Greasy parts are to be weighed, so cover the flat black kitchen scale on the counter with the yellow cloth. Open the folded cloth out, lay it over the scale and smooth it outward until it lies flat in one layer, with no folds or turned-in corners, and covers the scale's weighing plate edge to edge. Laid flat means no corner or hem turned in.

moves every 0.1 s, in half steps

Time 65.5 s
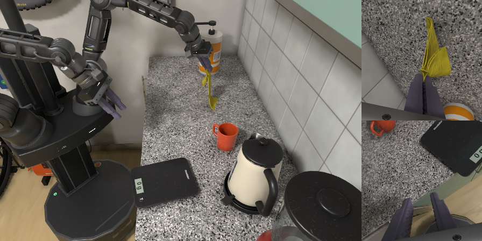C541 R449638419550586507475522406026e333563402 L534640502545588518422529555002e425566513

R533504531500480469500 L479426480474506500500
R534504533498478471500 L475434478477504497500
R532504532498478471500 L476448477481502495500
R528504530499480472500 L477460479485502495500
R526504531499478472500 L475466478487502494500
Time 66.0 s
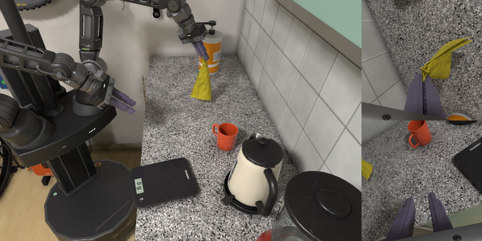C541 R458640428569570519501524403024e333563401 L528625496549587500425541551002e413564513

R526504531498478471500 L473468479488502491500
R522504524500484477500 L478474483489500493500
R515502517501490483500 L482482485493500497500
R515506517499490487500 L484486486493500497500
R514504515499490487500 L484486486493500497500
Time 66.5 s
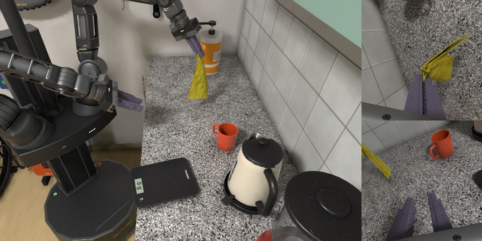C541 R464642434577557528519521404024e337564397 L523619491553584493427550548002e405563513

R517504520499488484500 L481484484492502495500
R522504524499484479500 L475480478491502494500e466498495
R526502531499482475500e552562398 L470476474490500495500
R530502533499480472500e560580395 L466474472489500493500
R532504537500478469500e565592404 L465472470488502491500
